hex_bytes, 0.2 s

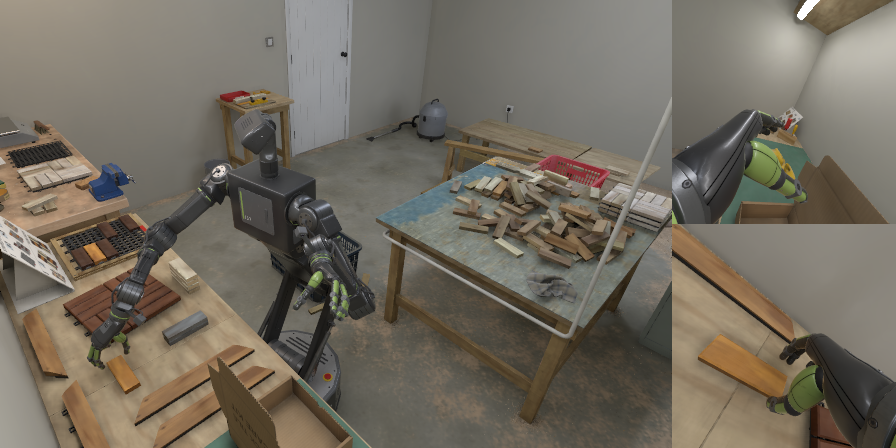R -686 1079 901, -1 100 0, -72 -1 -69, 61, tips 15 9 125, 23 84 125, 6 84 126, -10 40 66, -21 39 59. L -39 713 748, -38 35 -86, -80 34 49, 96, tips 15 12 123, 21 -106 124, 4 -106 125, -13 -107 122, -28 -104 102. Base. Camera 1126, 1 54 84, 100 -1 0

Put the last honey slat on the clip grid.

8DF7EE85C80080080064480081B7FF8007F18008008008008008008008008008008028037FE800800800000800800800800800800800800800800800800800800800800800800
